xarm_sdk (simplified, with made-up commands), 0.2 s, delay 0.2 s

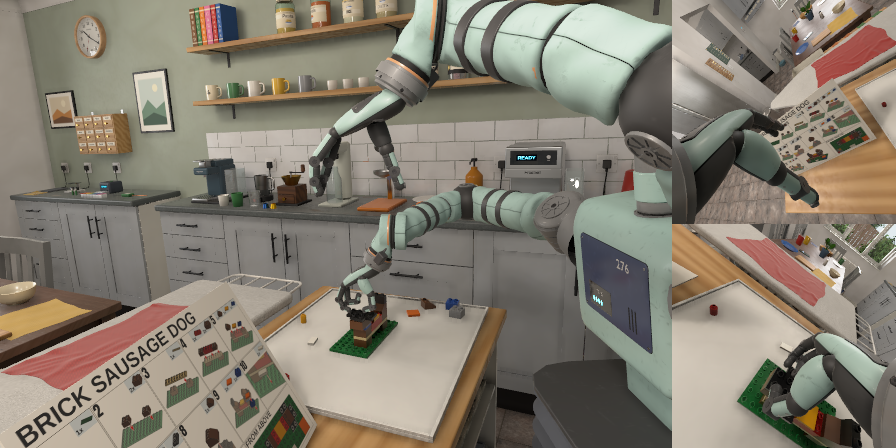R 499 -298 952, -2 26 -97, 89 -44 -14, 17, tips 14 18 91, 14 59 91, 5 36 61. L 486 107 1300, 0 0 -100, -100 0 0, 81, tips 13 10 103, 18 -89 104, 3 -90 105. Base. Camera 494 699 1385, 4 -97 -22, -100 -3 -6
right.set_servo_cartesian([498.6, -297.9, 952.0, -172.0, -12.7, 61.8])
right.set_gripper_position(183)
right.move_thumb(14.0, 17.8, 90.8)
right.move_index(14.1, 58.9, 91.1)
right.move_middle(5.2, 36.4, 60.7)
left.set_servo_cartesian([485.8, 107.1, 1300.0, 180.0, 0.1, -90.0])
left.set_gripper_position(850)
left.move_thumb(12.7, 10.3, 103.3)
left.move_index(17.8, -89.1, 104.3)
left.move_middle(3.4, -89.6, 105.2)
base.move(0.0, 0.0, 0.0)

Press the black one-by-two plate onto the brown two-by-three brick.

right.set_servo_cartesian([497.3, -299.4, 952.2, -176.2, -6.2, 63.4])
right.set_gripper_position(102)
right.move_thumb(14.0, 22.5, 90.5)
right.move_index(14.3, 51.6, 91.4)
right.move_middle(5.2, 36.7, 61.9)
left.set_servo_cartesian([485.9, 107.2, 1299.9, 179.9, 0.1, -90.0])
base.move(0.1, 0.0, 0.0)
